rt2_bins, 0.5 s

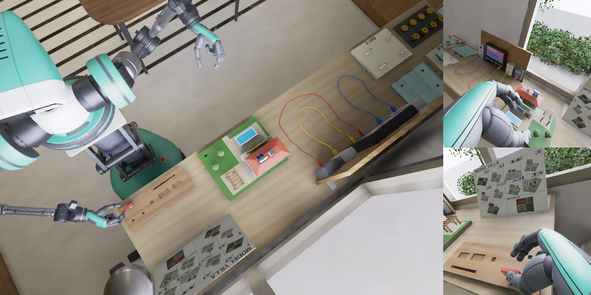R 364 -99 86, -2 82 -58, 100 2 -1, 24, tips 15 27 124, 23 66 125, 6 66 125, -10 40 66, -21 39 59. L 180 522 445, 58 -49 -65, -64 -77 0, 44, tips 15 -17 125, 24 -77 126, 6 -76 125, -10 -40 66, -21 -39 59. Base. Camera 639 253 1261, -21 15 -97, 58 82 1

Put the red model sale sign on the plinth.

0 127 143 100 130 127 126 190 128 128 128 128 128 128 128 128 128 128 128 128 128 128 128 128 128 128 128 128 128 137 128 128 128 128 128 128 128 128 128 128 128 128 128 128 128 128 128 128
